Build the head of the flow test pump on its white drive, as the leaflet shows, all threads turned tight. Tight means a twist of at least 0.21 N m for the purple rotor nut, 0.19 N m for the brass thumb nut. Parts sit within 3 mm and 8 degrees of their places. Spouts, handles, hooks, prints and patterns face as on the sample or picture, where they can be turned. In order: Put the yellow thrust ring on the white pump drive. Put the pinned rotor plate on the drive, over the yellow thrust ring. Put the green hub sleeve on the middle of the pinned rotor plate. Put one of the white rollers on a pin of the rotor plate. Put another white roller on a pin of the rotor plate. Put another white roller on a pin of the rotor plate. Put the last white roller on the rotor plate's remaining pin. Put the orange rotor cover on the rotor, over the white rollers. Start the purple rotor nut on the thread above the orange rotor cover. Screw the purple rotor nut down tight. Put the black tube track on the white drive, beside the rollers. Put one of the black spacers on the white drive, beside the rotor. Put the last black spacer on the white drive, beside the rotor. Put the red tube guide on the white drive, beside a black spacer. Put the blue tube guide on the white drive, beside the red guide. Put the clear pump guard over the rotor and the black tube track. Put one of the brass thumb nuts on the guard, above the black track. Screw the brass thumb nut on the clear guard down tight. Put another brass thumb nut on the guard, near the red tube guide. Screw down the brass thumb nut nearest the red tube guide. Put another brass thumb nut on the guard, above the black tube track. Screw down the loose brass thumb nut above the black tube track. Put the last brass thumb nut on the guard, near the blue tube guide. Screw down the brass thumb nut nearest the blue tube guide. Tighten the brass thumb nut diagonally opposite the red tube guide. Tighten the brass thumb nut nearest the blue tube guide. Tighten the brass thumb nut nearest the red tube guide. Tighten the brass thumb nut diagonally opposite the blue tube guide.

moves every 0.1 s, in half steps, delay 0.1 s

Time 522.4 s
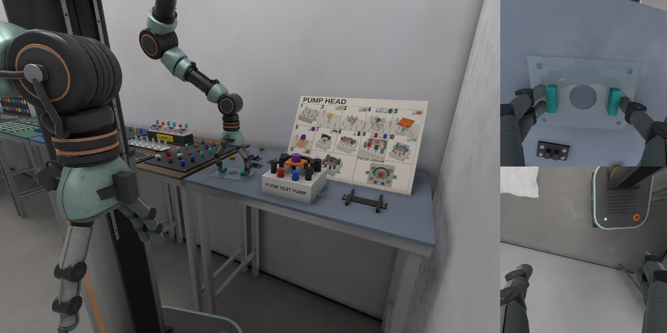C521 R458555314500600500523500597126t500425646i512574647m488574647e382475320 L484583474500600500407499536087t500552646i512448647m488447647e426474490

Lt500485499i500513500m500512500
L500496500
L500482500m500512500
L503464498
L516446488500502500500
L532434479500504500500
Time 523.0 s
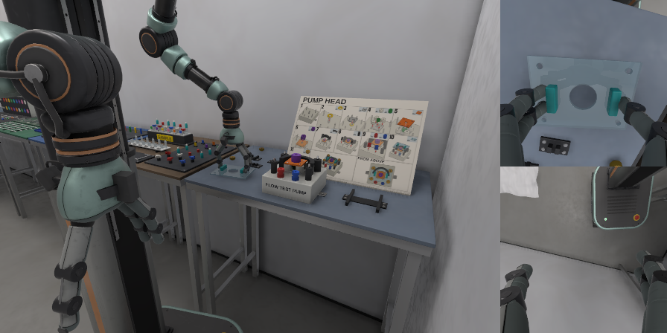C521 R458555314500600500523500597126t500425646i512574647m488574647e382475320 L485578474500600500407499536087t500552646i512448647m488448647e425471494

L549430469500504500500
L559432462500506500500
L562434460500506500500
L564436459500506500500
